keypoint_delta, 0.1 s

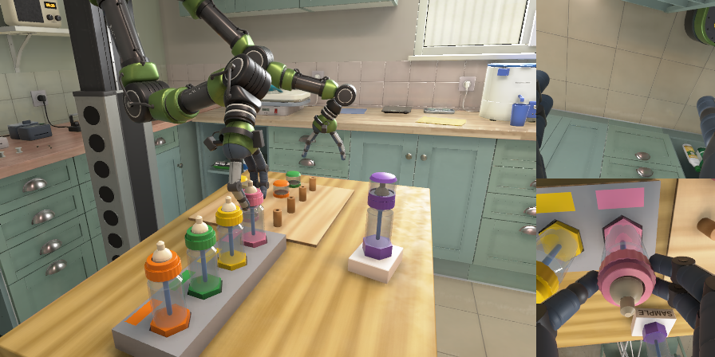R -40 269 656, 14 99 -3, 39 -3 92, 39, tips 0 -29 145, 12 28 146, -12 27 146. L 203 367 1300, 0 100 0, -96 0 26, 126, tips 0 75 145, 12 -74 147, -12 -74 147. Base. Camera 1262, -1 33 94, 100 2 0

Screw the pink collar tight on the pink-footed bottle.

R506501509474499512502501452t500510498i500492499m500493499 L500500500 B500500500
